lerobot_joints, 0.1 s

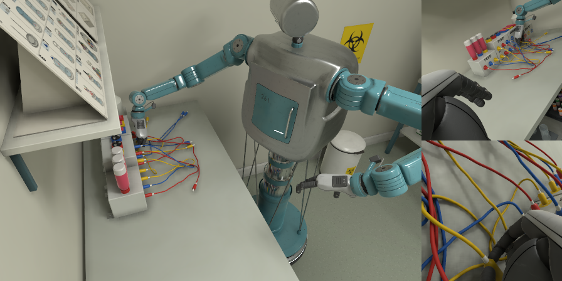R joints 30 47 -16 62 70 -70 -90, 479 -491 37, 13 -32 -94, 35 90 -26, 3, tips 17 34 106, 18 57 108, 6 46 62. L joints 85 103 -95 122 133 -53 -48, 292 327 250, -18 -34 -92, -64 75 -15, 96, tips 15 12 123, 21 -106 124, 4 -106 125. Torso joints 373. Base. Camera 957 577 978, -51 -58 -64, -75 66 0
{"right_j1.pos": 29.7, "right_j2.pos": 47.4, "right_j3.pos": -16.4, "right_j4.pos": 62.4, "right_j5.pos": 70.4, "right_j6.pos": -70.0, "right_j7.pos": -89.5, "right_grip.pos": 3, "right_thumb_x.pos": 17.4, "right_thumb_y.pos": 33.8, "right_thumb_z.pos": 106.4, "right_index_x.pos": 18.4, "right_index_y.pos": 56.8, "right_index_z.pos": 108.3, "right_middle_x.pos": 6.4, "right_middle_y.pos": 45.9, "right_middle_z.pos": 61.8, "left_j1.pos": 85.3, "left_j2.pos": 103.4, "left_j3.pos": -95.5, "left_j4.pos": 121.7, "left_j5.pos": 133.3, "left_j6.pos": -53.2, "left_j7.pos": -47.7, "left_grip.pos": 100, "left_thumb_x.pos": 15.2, "left_thumb_y.pos": 12.0, "left_thumb_z.pos": 123.1, "left_index_x.pos": 21.2, "left_index_y.pos": -105.7, "left_index_z.pos": 124.2, "left_middle_x.pos": 4.1, "left_middle_y.pos": -106.2, "left_middle_z.pos": 125.3, "t1.pos": 373.3, "forward.pos": 0.0, "left.pos": 0.0, "turn_left.pos": 0.0}

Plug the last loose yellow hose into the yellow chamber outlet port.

{"right_j1.pos": 31.4, "right_j2.pos": 46.7, "right_j3.pos": -16.9, "right_j4.pos": 60.3, "right_j5.pos": 70.0, "right_j6.pos": -70.3, "right_j7.pos": -90.5, "right_grip.pos": 0, "right_thumb_x.pos": 18.4, "right_thumb_y.pos": 41.5, "right_thumb_z.pos": 102.9, "right_index_x.pos": 20.4, "right_index_y.pos": 46.8, "right_index_z.pos": 102.1, "right_middle_x.pos": 6.5, "right_middle_y.pos": 45.9, "right_middle_z.pos": 61.7, "left_j1.pos": 85.3, "left_j2.pos": 103.3, "left_j3.pos": -95.5, "left_j4.pos": 121.7, "left_j5.pos": 133.3, "left_j6.pos": -53.2, "left_j7.pos": -47.6, "left_grip.pos": 100, "left_thumb_x.pos": 15.2, "left_thumb_y.pos": 12.0, "left_thumb_z.pos": 123.1, "left_index_x.pos": 21.2, "left_index_y.pos": -105.7, "left_index_z.pos": 124.2, "left_middle_x.pos": 4.1, "left_middle_y.pos": -106.2, "left_middle_z.pos": 125.3, "t1.pos": 373.3, "forward.pos": 0.0, "left.pos": 0.0, "turn_left.pos": 0.0}
